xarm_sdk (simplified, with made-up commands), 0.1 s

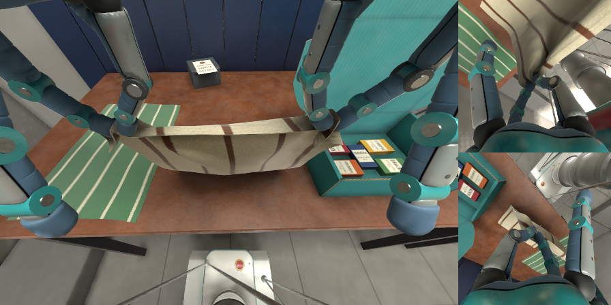R 254 -89 269, 0 0 -100, -4 100 0, 0, tips 0 -6 124, 81 0 120, 0 7 124, -75 0 122. L 248 95 266, -1 1 -100, 4 -100 -1, 0, tips 0 5 123, 76 0 122, 0 -7 123, -75 0 122. Base. Head 0 52. Camera 151 0 352, 61 0 -79, 0 -100 0
right.set_servo_cartesian([254.1, -89.2, 269.1, 180.0, 0.2, -177.7])
right.set_gripper_position(0)
right.move_thumb(0.0, -5.9, 124.1)
right.move_index(80.9, 0.0, 120.1)
right.move_middle(0.0, 6.8, 123.7)
right.move_ring(-75.1, 0.0, 121.8)
left.set_servo_cartesian([248.4, 94.6, 266.1, -179.6, 0.4, 2.2])
left.set_gripper_position(0)
left.move_thumb(0.0, 5.2, 123.0)
left.move_index(75.5, 0.0, 121.7)
left.move_middle(0.0, -6.5, 122.9)
left.move_ring(-75.5, 0.0, 121.5)
base.move(0.0, 0.0, 0.0)
head.move(0.1, 52.0)

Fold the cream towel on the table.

right.set_servo_cartesian([254.1, -87.2, 272.8, 180.0, 0.2, -177.7])
right.move_thumb(0.0, 12.7, 112.2)
right.move_index(84.2, 0.0, 118.0)
right.move_middle(0.0, -17.6, 106.4)
right.move_ring(-75.4, 0.0, 121.6)
left.set_servo_cartesian([248.3, 97.1, 269.9, -179.5, 0.4, 2.2])
left.move_thumb(0.0, -11.0, 112.6)
left.move_index(75.6, 0.0, 121.7)
left.move_middle(0.0, 16.6, 106.5)
left.move_ring(-76.0, 0.0, 121.3)
